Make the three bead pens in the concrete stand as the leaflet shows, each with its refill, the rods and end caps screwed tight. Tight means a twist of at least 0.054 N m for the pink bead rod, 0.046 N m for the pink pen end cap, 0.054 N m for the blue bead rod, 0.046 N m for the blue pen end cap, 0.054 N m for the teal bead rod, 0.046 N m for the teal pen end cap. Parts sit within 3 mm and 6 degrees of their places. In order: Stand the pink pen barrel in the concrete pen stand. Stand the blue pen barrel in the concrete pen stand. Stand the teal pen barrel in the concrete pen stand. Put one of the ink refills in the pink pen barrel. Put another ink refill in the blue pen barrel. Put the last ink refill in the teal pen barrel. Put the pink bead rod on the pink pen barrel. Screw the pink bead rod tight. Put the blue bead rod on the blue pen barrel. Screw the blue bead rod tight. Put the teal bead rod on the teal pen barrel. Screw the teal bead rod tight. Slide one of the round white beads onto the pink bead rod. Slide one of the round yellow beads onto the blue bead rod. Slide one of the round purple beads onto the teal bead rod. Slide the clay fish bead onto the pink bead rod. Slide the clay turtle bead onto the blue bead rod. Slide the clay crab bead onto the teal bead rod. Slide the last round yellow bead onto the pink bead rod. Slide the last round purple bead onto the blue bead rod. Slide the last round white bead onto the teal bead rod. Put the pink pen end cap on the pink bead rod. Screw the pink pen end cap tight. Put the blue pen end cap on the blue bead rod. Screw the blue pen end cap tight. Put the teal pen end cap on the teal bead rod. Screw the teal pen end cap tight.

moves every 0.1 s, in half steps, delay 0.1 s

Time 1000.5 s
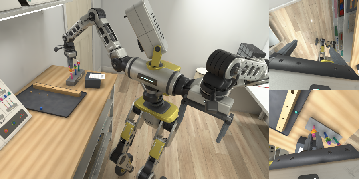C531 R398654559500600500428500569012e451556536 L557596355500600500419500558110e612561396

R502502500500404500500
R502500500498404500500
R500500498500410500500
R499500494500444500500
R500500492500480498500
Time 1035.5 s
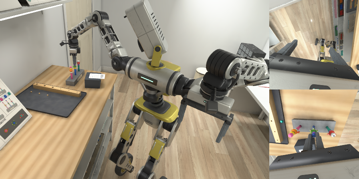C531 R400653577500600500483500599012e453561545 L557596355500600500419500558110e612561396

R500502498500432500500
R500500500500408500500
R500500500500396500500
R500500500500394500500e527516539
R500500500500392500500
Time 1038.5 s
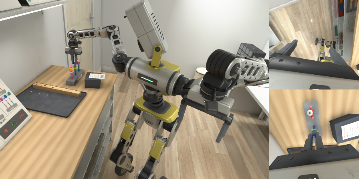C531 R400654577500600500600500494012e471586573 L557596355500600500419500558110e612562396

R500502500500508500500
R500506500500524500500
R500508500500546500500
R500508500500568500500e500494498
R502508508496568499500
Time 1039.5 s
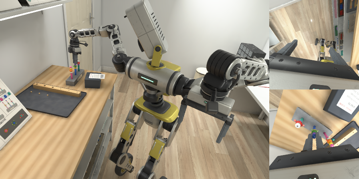C531 R400654579499600491540492409012e470584572 L557597354500600500419500558110e613561396

R502506508502616489500
R500506508502618489500e491476486
R500504500506592492500
R499502488516548496500
R500500482518514496500
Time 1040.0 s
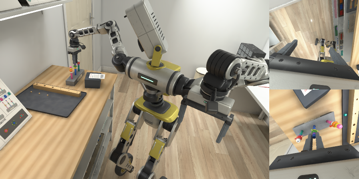C531 R400654578499600496470496405012e468576568 L557596355500600500419500558110e613561396

R499500488510502498500
hold
hold
hold
hold
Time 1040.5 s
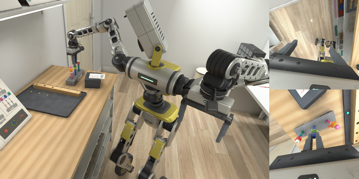C531 R400654577500600500469500405012e467574566 L557596355500600500419500558110e613561396

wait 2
R500500500500484500500
R502500500500464500500
R502500500500434500500
R500500500500408500500
R500500500500394500500
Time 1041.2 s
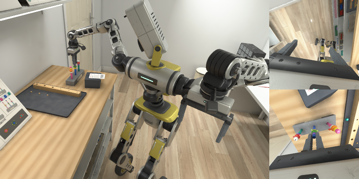C531 R400654577500600500504500400012e469577568 L557596355500600500419500558110e613561396

R500500500500392498500
R500500500500392498500
R500500500500394500500
R500500500500394500500e509530514
R500500500500392500500
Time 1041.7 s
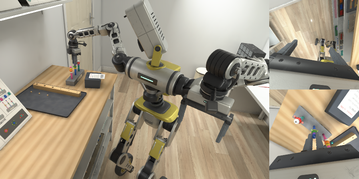C531 R400654577500600500585500448012e471584572 L557596355500600500419500558110e612561396

R500502500500392500500
R500500502500400500500
R501500506500436500500
R500500508
R500500502
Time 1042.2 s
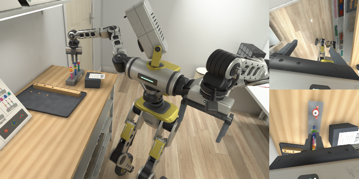C531 R400654577499600500597501523012e472588574 L557596355500600500419500558110e612562396

R499500494
R499500494
hold
hold
hold
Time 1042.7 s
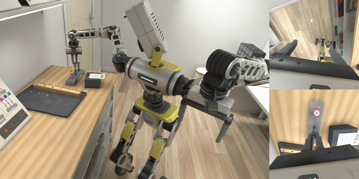C531 R400654577500600500597500522012e471588574 L557596355500600500419500558110e612562396

R500500498500500500514
hold
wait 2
R502498500
R500482500
R500464498
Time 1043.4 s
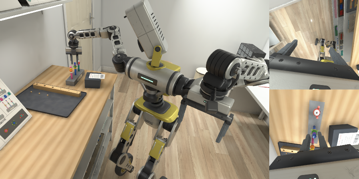C531 R400653576500600500597500522026e472587574 L557596355500600500419500558110e612562396

R491454486500504500500
R478458468500508498500
R462482443500514498500
R452508425500518500500
R454526416500520500500e451508484
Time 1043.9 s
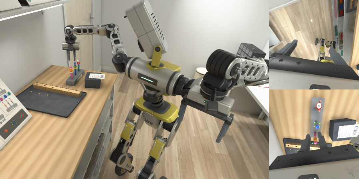C531 R394645568500600500599500515026e464584570 L557596355500600500419500558110e612562396

R464536416500522500500e454512486
R481548416500522500500
R496556419500522502500
R508564420500522502500
R515568423498522500500
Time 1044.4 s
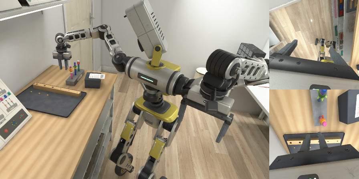C531 R388657546500600501600500495026e455586566 L557596355500600500419500558110e613561396

R517568430498520500500
R514564444500516500500
R508554465500510500500
R505542485
R501522496
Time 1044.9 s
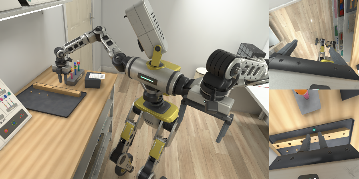C531 R392673531500600500598500481026e448589563 L557596355500600500419500558110e613561396

hold
hold
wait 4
R498514502
R497530505
R497538503
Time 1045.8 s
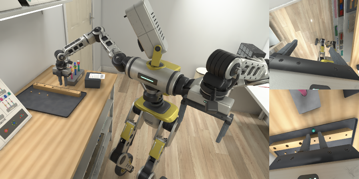C531 R392677531500600500598500481026e447590563 L557596355500600500419500558110e613561396

R498536500
R500530500
R500524502
R500514502
hold
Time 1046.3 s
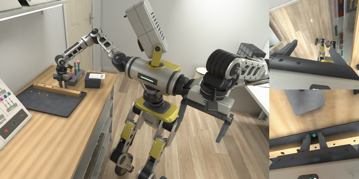C531 R391685532500600500598500481026e445592562 L557596355500600500419500558110e613561396

hold
hold
R500500498500500500483
hold
R500500500
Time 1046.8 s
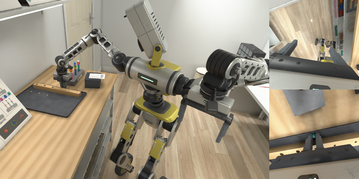C531 R391685531500600500598500481012e444592562 L557596355500600500419500558110e613561396

hold
R500496500500500500497
R500482500500500500505e510502508
R500462502e517494511
R498438511500496500500
R497424523500490500500
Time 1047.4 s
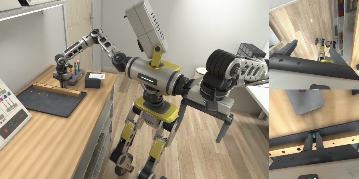C531 R391680532500600500598500481012e448590564 L557596355500600500419500558110e613561396

R493420543500482500500
R491422559500474500500
R491422570500470500500
R490424572500470500500
R492426574500470498500
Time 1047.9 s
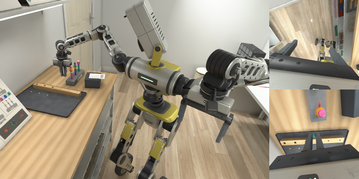C531 R389659546499600500600501502012e457585567 L557596355500600500419500558110e613561396

R494432573500468498500e518500508
R501442576502468500500e519502510
R508454578502468500500
R517468582502470500500
R525484584500470500500
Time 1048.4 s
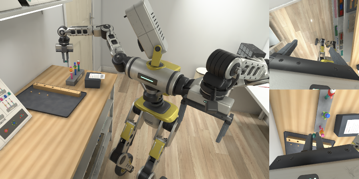C531 R390643566500600500595500530012e462585570 L557596355500600500419500558110e613561396

R537498588500468500500
R543508589500468500500
R542514587502470500500
R538518575502474500500
R526522550500484500500
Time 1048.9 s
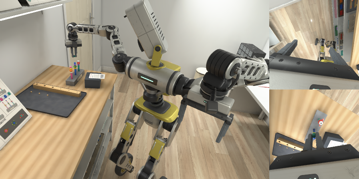C531 R399644589500600500583500555012e471588574 L557596355500600500419500558110e613561396

R514522524500492500500
R504516507
R500506502
hold
hold
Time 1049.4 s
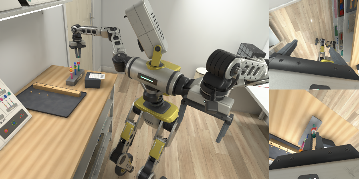C531 R402648594500600500580500560012e472590575 L557596355500600500419500558110e613561396

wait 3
R500510498
R499520496
R499522496
R500516498
R500512500
R500510500
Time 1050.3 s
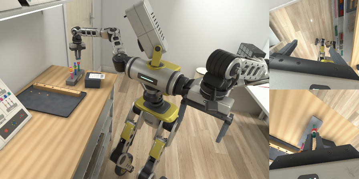C531 R402652593500600500580500560012e472591575 L557596355500600500419500558110e613561396

R500506500
hold
hold
R499506504500516500500
R497510507500538500500
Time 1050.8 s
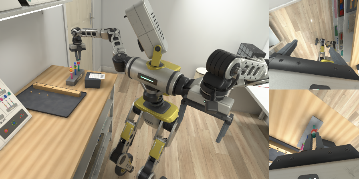C531 R402653593500600500581500559012e472592575 L557596355500600500419500558110e613561396

R497510505500568500500e496502499
R498510502500592500500
R498510500500606500500
R500510500500610500500
R500510500500610500500
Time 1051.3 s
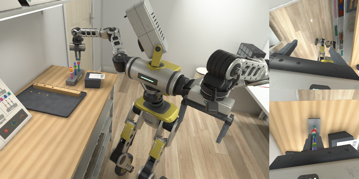C531 R402653594499600500599501489012e471589574 L557596355500600500419500558110e613561396

R500510500500610498500
R498510500500610498500e492490494
R498510500500610500500
R500510500500608500500
R500510500500608500500
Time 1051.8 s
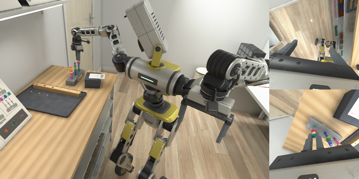C531 R402653594500600500536500407012e469585572 L557596355500600500419500558110e613561396

R500510500500610500500
R498510500500610500500
R498510500500610500500
R500510498500610500500
R500508498500610500500e489484488
